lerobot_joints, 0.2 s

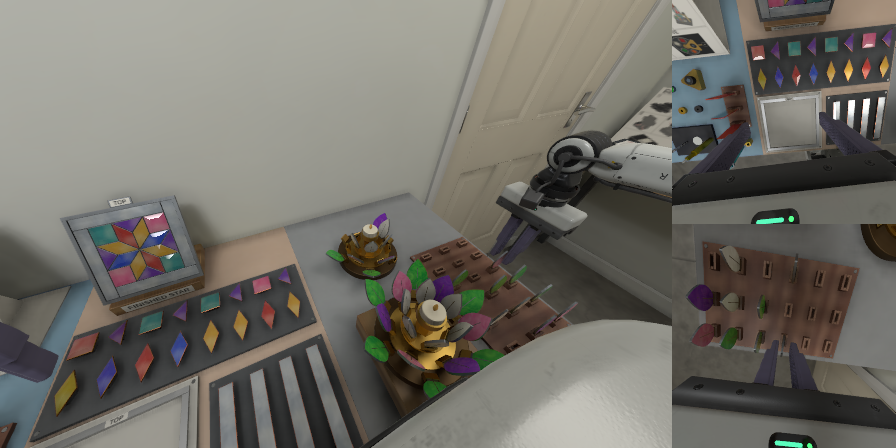R joints 70 106 -76 106 -87 84 -87, 289 -562 63, 0 -1 -100, 100 -4 0, 20. L joints 120 64 -93 121 -66 103 -121, 350 270 219, 0 0 -100, 0 -100 0, 128. Torso joints 309. Base. Camera 145 -37 478, 67 -33 -66, -44 -90 0
{"right_j1.pos": 70.2, "right_j2.pos": 105.8, "right_j3.pos": -75.7, "right_j4.pos": 106.1, "right_j5.pos": -86.5, "right_j6.pos": 83.9, "right_j7.pos": -86.6, "right_grip.pos": 16, "left_j1.pos": 119.6, "left_j2.pos": 63.6, "left_j3.pos": -93.1, "left_j4.pos": 120.5, "left_j5.pos": -66.4, "left_j6.pos": 103.1, "left_j7.pos": -120.6, "left_grip.pos": 100, "t1.pos": 309.2, "forward.pos": 0.0, "left.pos": 0.0, "turn_left.pos": 0.0}

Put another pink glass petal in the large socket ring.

{"right_j1.pos": 70.2, "right_j2.pos": 105.8, "right_j3.pos": -75.7, "right_j4.pos": 106.2, "right_j5.pos": -86.5, "right_j6.pos": 83.9, "right_j7.pos": -86.6, "right_grip.pos": 0, "left_j1.pos": 119.6, "left_j2.pos": 63.6, "left_j3.pos": -93.1, "left_j4.pos": 120.5, "left_j5.pos": -66.4, "left_j6.pos": 103.1, "left_j7.pos": -120.6, "left_grip.pos": 100, "t1.pos": 309.2, "forward.pos": -0.1, "left.pos": 0.1, "turn_left.pos": 0.0}
